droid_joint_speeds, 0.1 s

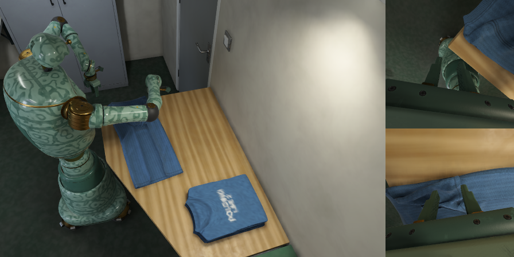R joints 77 24 -88 78 104 -96 98, 520 -122 86, 0 1 -100, -23 -97 -1, 43. L joints 103 43 -126 138 93 -77 121, 291 179 123, -1 0 -100, 5 -100 0, 30. Torso joints 381. Base. Camera -190 -1143 1381, 46 44 -77, 74 -67 5

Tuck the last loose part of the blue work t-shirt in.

[0.00, 0.00, 0.00, 0.01, 0.00, 0.00, 0.01, 0.61, -0.15, -0.45, 0.13, -0.36, -0.01, 0.04, 0.13, 0.79, 0.000, 0.000, 0.000, 0.00]
